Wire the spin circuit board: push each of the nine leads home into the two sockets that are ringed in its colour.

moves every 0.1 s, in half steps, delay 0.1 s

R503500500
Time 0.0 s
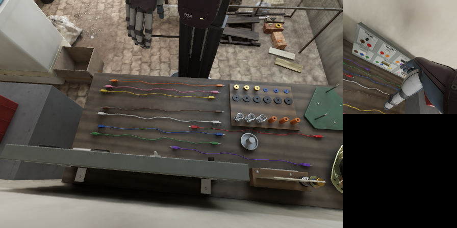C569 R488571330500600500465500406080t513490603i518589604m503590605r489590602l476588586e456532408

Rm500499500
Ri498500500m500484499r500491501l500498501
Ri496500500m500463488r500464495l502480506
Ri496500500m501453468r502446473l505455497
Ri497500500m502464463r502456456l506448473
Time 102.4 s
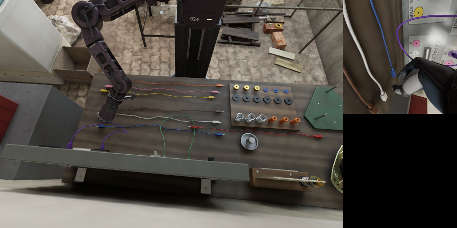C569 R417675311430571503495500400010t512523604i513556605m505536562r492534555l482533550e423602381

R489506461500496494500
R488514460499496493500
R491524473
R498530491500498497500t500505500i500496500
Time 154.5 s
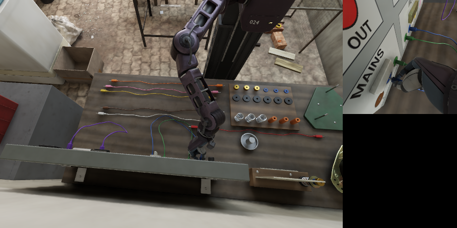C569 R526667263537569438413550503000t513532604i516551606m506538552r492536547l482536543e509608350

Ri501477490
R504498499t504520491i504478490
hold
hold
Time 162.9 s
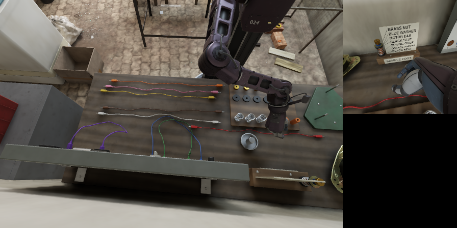C569 R617663290564574479457512411011t513523605i513556605m505537563r492534555l482533550e539612339

R610504519491466508500e580506492
R608506518491472508500
R608510515493476507500e583528508
R604514513494478505500e584550518
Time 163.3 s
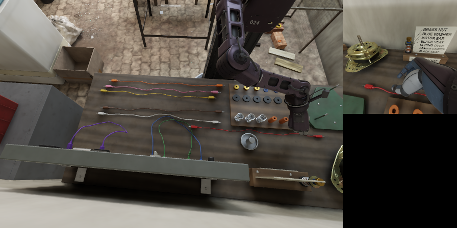C569 R641665294562577490479504402011t513523605i513556605m505537563r492534555l482533550e557615338

R597522509496482504500e585560528
R572532499494488503500e571558533
R543540491496492501500e551550532
R519536488499496501500e531538525
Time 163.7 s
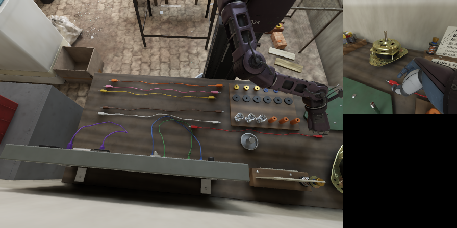C569 R659670295561579495491500400011t513523605i513556605m505537563r492534555l482533550e572627345

R503526489e515526516
hold
hold
R499500501
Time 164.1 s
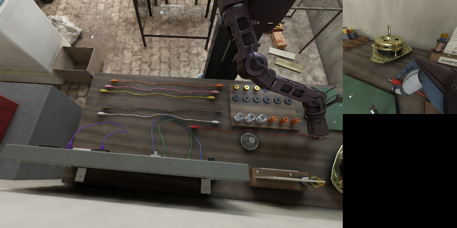C569 R660675293561579496493500400011t513523605i513556605m505537563r492534555l482533550e574630346

hold
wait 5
R499500501
hold
hold
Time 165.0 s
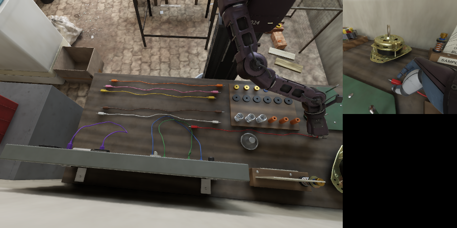C569 R660675293561579495492500400011t513523605i513556605m505537563r492534555l482533550e574630346

hold
R500498492
R501498483499498499500
R501512483500498497500
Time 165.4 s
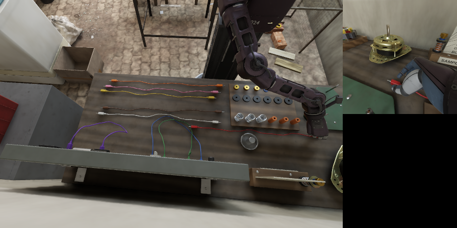C569 R660675291561579495493500400011t513523605i513556605m505537563r492534555l482533550e575630347

R500528489500498497500
R499532496
R500526500499498499500t500505500i500496500
R500518503
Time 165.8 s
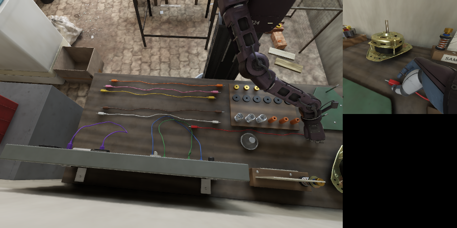C569 R660681289562578496494500400010t513524605i513555605m505537563r492534555l482533550e577632349

R500510503t500505500
R500508500t499505500i500496500
Rt498505500i500496500
Rt498506499i500496500
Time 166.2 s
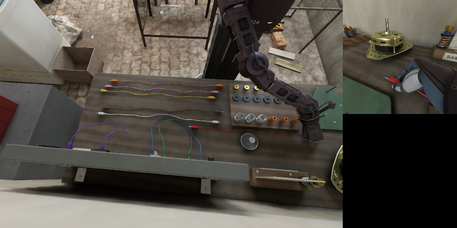C569 R660682289563578496495499400003t515528605i513551605m505537563r492534555l482533550e578633349

R501506501t498506499i500495500
R501502501t498505498i500497499
R501496501t499508497i501492497m500500498r500501498l500500498
R501486504t500510496i502490496m500500497r500500497l501500498
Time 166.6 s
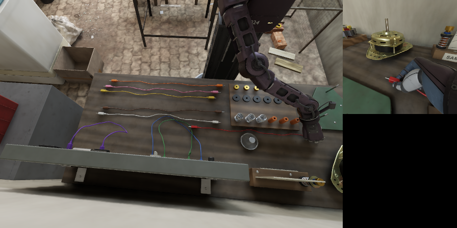C569 R660681289562578496495500400001t513530605i513550606m505537562r492534555l482533550e577633349

R501472510t501509497i502492497
R501464518t501506499i501495499m500500497r500500498l501500498e479486486
R500464524t501505499i500496499r500500498l500500498e475486488
R502472523m501500497
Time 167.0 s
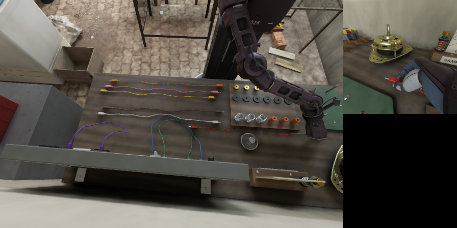C569 R660675292562578496494500400001t514530605i513551606m505537559r492534552l483533547e573630346

R502482514i500495498r499501499l500501499
R502490509
hold
hold
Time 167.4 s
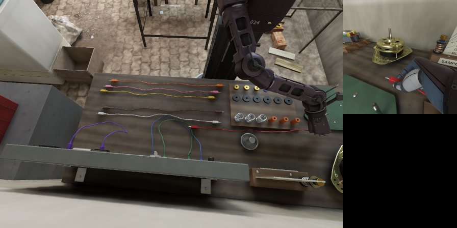C569 R660672294562578496494500400001t514530605i513551605m506537557r491535551l482534546e572630346

hold
R500488503t501509497i501491497r500500499l500500499
R494472503501502499500t501510497i501490497m500500498r500501498l500500498
R470458503506508500500
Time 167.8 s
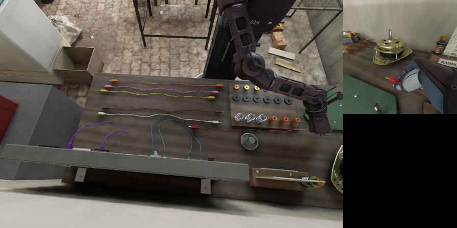C569 R660670294563578496494500400001t514531605i513550605m506537556r491535550l482534546e571629345

R443450503508512500500m500500498r500501498l500501498
R419452504511514498500t502511496i502489496m500500498r500501498e420480478
R404458504513518496500t501513495i502487495e409480483
R398462507514520498500t502515494i503485494l500500499
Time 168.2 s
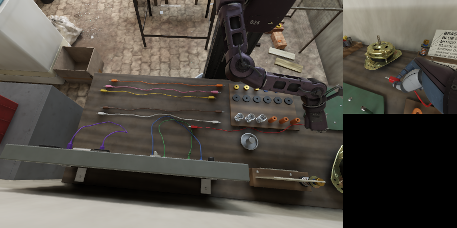C569 R644660295563577495483508402000t515531604i513550605m506537554r491536548l482535544e555625341

R398466507517522498500t501517494i503483494r500500499
R398470507519526497500t501518493i503482493m499501499e418484502
R396470505517530495500t501520492i503480491e416462501
R398470507519534494500e416440501
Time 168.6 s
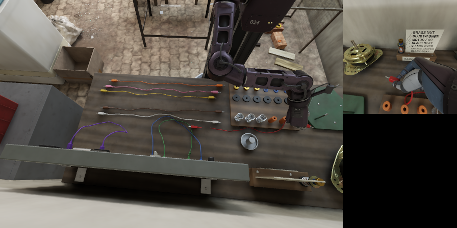C569 R622653296564576493465520408000t515531604i513550605m505538553r491536547l481535543e537621341

R395472507520538492500e419426504
R395472507520542490500i503480491e423424511
R396472508520544490500e426428519
R396470508520546487500e425434528
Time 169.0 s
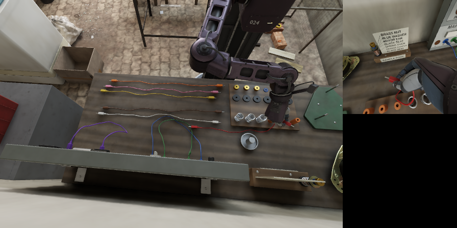C569 R599647297567573483443536426000t515531605i513549605m505538553r491536547l481535543e520606344

R398472510518546484500e425450536
R398472510515546481500e424470545
R396472508515546478500
R396472508514544477500
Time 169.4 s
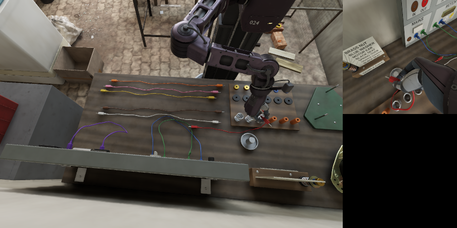C569 R577641298569566468428553454000t515531605i513549605m505538553r491536547l481535543e504599353

R400474510512542478500
R401472507511538476500t502514495i503486495
R399472505510534475500t501509497i502491497e440492568
R399474503508532476500e446492568
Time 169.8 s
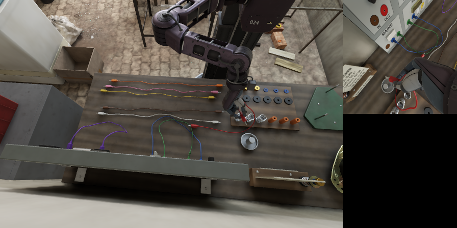C569 R555635299569556454430569480001t515531605i514550606m505538553r491536547l481535543e491598367

R400474497507528478500e455496566
R403478486505524479500
R404480472507522480500
R411484454505518482500t501510497i501489496
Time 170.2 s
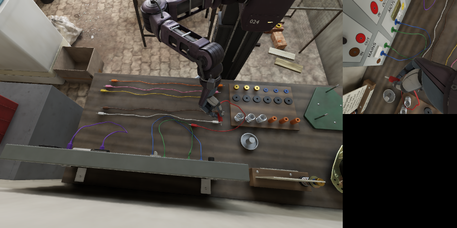C569 R533630295567548443440580496001t515531605i514550606m505538553r491536547l481535543e483598378

R425490436504516483500t501512496i502487495
R448500420503514486500t501514495i502485494
R470506411502512490500t501517493i502483493
R485510419500506494500t501519492i502482492e539500439
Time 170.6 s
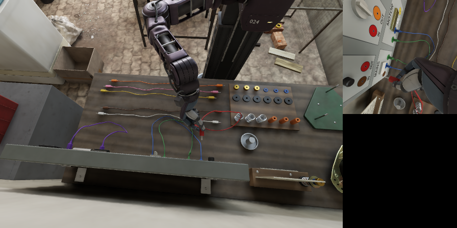C569 R520629279566542438449586504001t515531605i513549605m505538553r491536547l481535543e488599371

R496510433t502521491i504480491
R501504456t502520492
R502502476
R502500490t501517494i503483493
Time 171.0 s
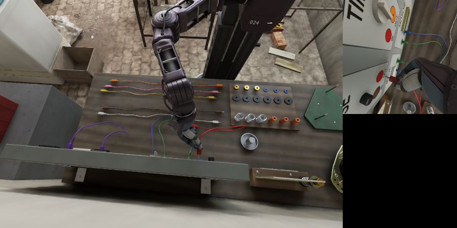C569 R519631268566541438450587504000t516531604i513549605m505538553r491536547l481535543e494599362

Rt500511497i502489496
Rt499508497i501491497
Rt499509497
hold
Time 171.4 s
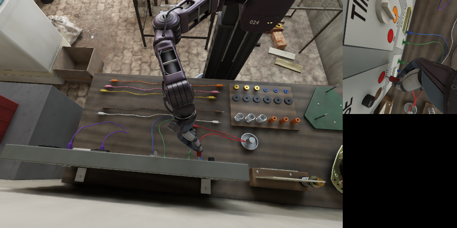C569 R519631268566541437450587504001t515530605i513550605m505538553r491536547l481535543e495599362

hold
hold
hold
R504498502
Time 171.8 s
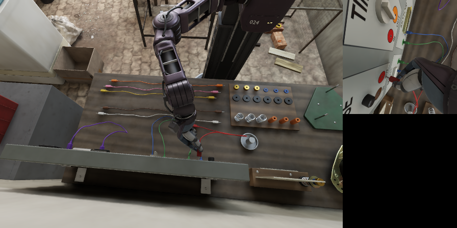C569 R519631268566541437450587504001t515530605i513550605m505538553r491536547l481535543e495599362

hold
hold
hold
R504496499494496500500
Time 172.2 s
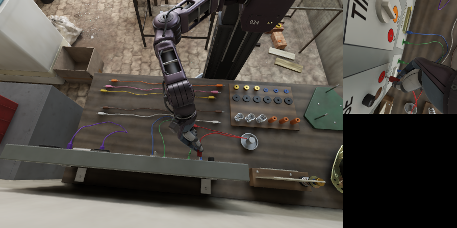C569 R519631268566541437450587504001t515530605i513550605m505538553r491536547l481535543e495599362

R506496497490494501500
R503496497490496501500
R502496496
R502498496
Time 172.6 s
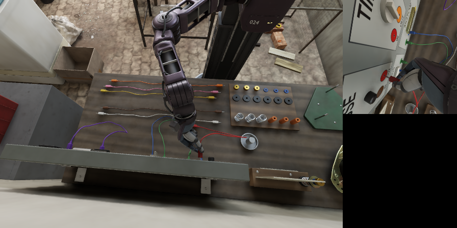C569 R519630267568538437450586498001t515530605i513550605m505538553r491536547l481535543e494600362

R503500494
R502498493
R502496490
R500496489
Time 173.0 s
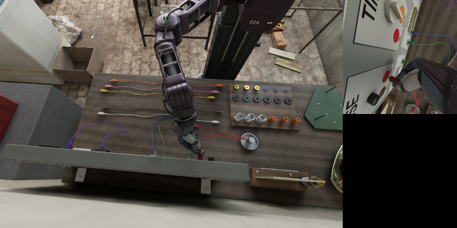C569 R519630265568538437450587498001t514530605i513550605m505538553r491536547l481535543e496600360

R502496487t501512496i502488496
Rt503514495i503486494
R503498494t503516494i503484493
R503498497500500500500t503517493i503482492
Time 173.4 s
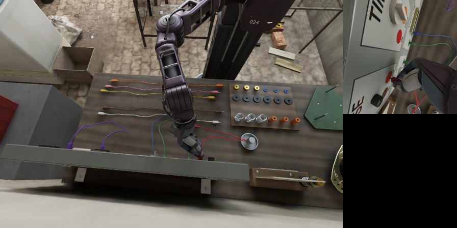C569 R519630263568538437450587498001t514530605i514549605m505538553r491536547l481535543e497600359

Rt502520492i503481492
Rt502521491i504480491
hold
hold
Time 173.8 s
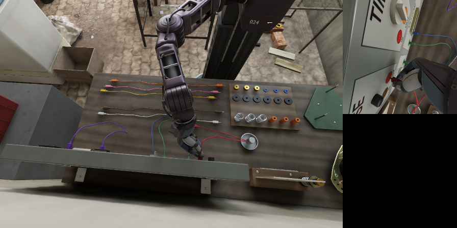C569 R519630263568538437450587498000t514531604i513549605m505538553r491536547l481535543e498600359

hold
hold
hold
hold
hold
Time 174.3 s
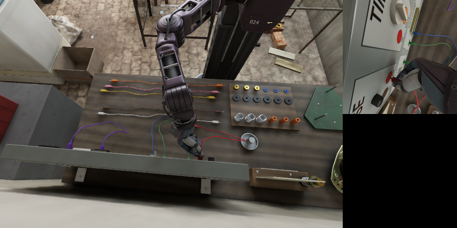C569 R519630263568538437450587498000t514531604i513549605m505538553r491536547l481535543e498600359

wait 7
R502500496t503522491i504478490
R500502492t503523490i505477489
hold
Rt503524489i505476489
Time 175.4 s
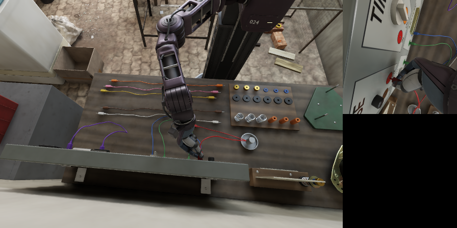C569 R519630263568538437450587498000t514531605i513549605m505538553r491536547l481535543e498600358

hold
hold
hold
hold
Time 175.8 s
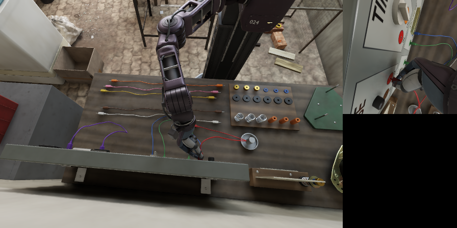C569 R519630262568538437450587498000t515531605i513549605m505538553r491536547l481535543e499600358

hold
hold
hold
hold
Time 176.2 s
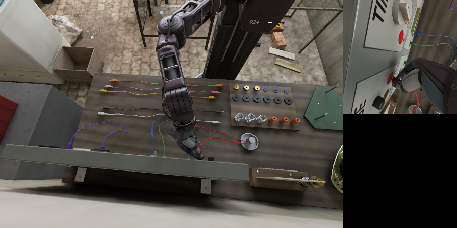C569 R519630262568538437450587498000t515531604i513549605m505538553r491536547l481535543e499600358

hold
Rt502520491i504479490
Rt501512496i502487495
R503498506t500504499i500496499
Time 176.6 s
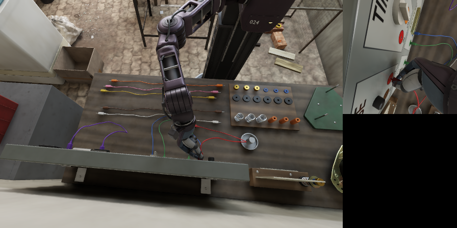C569 R519630262568538437450587498000t515531604i513549605m505538553r491536547l481535543e499600358

R504498510t500499500i500501500
R504498513503500500500t500497500i500503500
R505500520506502500500i500503500
R506502530506504500500t500498500
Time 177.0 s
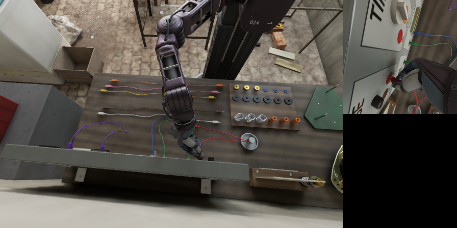C569 R519630264568539438450587499004t516528605i513552606m505538553r491536547l481535543e497600359

R507504531507506499500t499498500m500500501r500499501l500500501
R506502522506504500500m500501503r500498502l501498502
Rt498498500m500499505r500499505l501498503
Rt498499500m500499503r500499504l501499504
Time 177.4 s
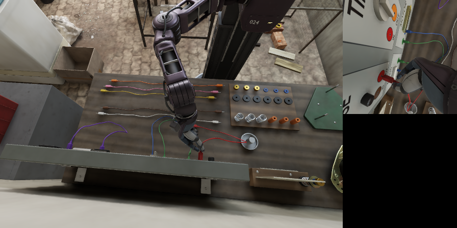C569 R520631269566541437450587504007t515526605i513554606m505538554r492534549l482534544e494600362

Rm500497504
Rt499506500i501494500m500499506r500500504l500500504
R504498502i500494500r500500504
R507498499t499506500i500493500
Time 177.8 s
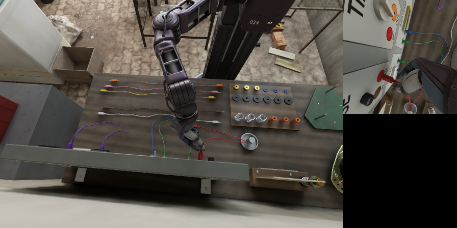C569 R520631268566541437450586504003t513528605i514551606m505536560r492534553l482533549e494600362

Rt500506500i501493500
R503498500t500506499i501494499
R500498500t501503499
R501498499t501509497i501490497m500500498r500500499l500500499
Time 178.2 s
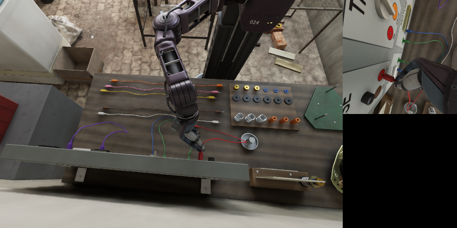C569 R520631268566541437450586504000t512532605i514547606m505536562r492534556l482533550e495600362

R502496493t501510496i502489496m500500497r500500497l501500498
R500496489
R501496483t502510497m500500497l501500498
R502498479m500500497r500500498l500500498
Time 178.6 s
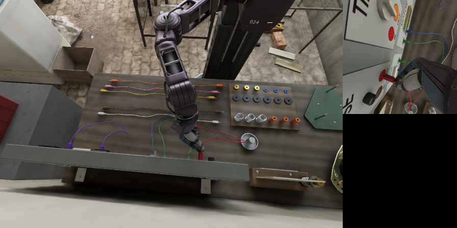C569 R520631267566541437450586504000t510533604i514546606m505536560r492534553l482533548e496600360

R501498480r500500498
R499498482m500500497r500500498l500500498
R502500482
R508502482m500500498r500500498l501501498
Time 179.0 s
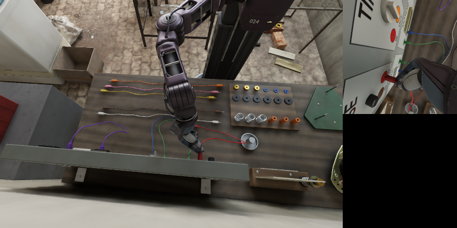C569 R519630266566542438450586505000t509534604i513548606m505537556r492534551l482533546e498600359

R509500481
R509498481
R509496481
Ri502487496m500501499r500501499l499501499
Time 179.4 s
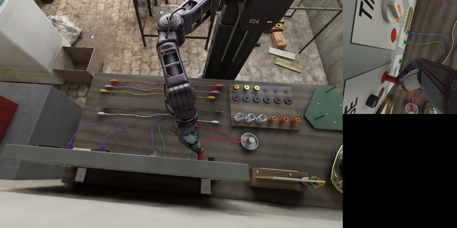C569 R520630265566542437450586505000t509534604i513548606m505537555r492534549l483534544e499599358

hold
hold
R504500496
R501502504
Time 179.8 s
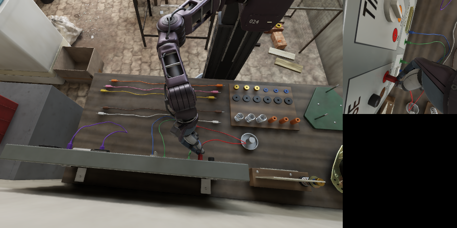C569 R520630265566542437450586505000t510534604i513548607m505538554r492535549l481535544e498599358

R501502507
R502500509i502488496r500501500
R502498509t502505498i501493497m500499502r500500501l501500501
R501498510t502497499i500502499m500500505r500498503l501498503
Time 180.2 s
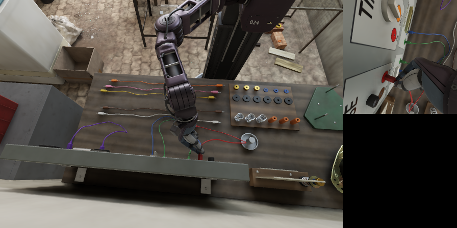C569 R520631266566541437450586504000t512533605i513547606m505538554r492535548l481535544e496600360

R494492514t501491499i499508499m500498506r500500504l501498505
R484486521t500491500i499510500m500498504r500499503l500499503e484490518
R473480530m500499503r500500502l500500502e475488526
R467476535i500504500r500500502l500500502e473492533
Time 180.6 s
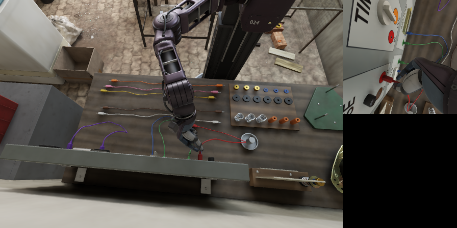C569 R517629269566541437450586504007t513525604i513554605m505535560r492534552l482533548e493598364

R473480530t500499500r500500502e479494527
R485486519m500501501
R495494510r500500502l500500501
hold
